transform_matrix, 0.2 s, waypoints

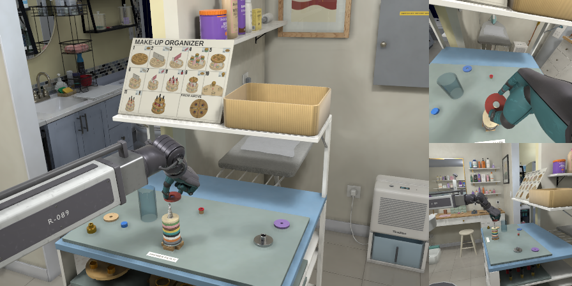R 682 -67 191, 4 46 -89, 93 -34 -13, 18, tips 15 18 122, 15 69 123, 7 33 70, -8 29 64, -17 31 56. Base. Camera -277 -718 775, 83 44 -35, 46 -89 -4
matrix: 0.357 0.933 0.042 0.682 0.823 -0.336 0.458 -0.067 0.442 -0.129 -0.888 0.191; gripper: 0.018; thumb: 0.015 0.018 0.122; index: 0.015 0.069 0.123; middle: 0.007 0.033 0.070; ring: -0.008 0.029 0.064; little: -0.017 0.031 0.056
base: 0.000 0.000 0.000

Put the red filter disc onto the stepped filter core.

matrix: 0.347 0.938 0.026 0.671 0.828 -0.319 0.461 -0.062 0.440 -0.138 -0.887 0.182; gripper: 0.003; thumb: 0.018 0.044 0.115; index: 0.018 0.048 0.118; ring: -0.009 0.029 0.063; little: -0.016 0.030 0.058
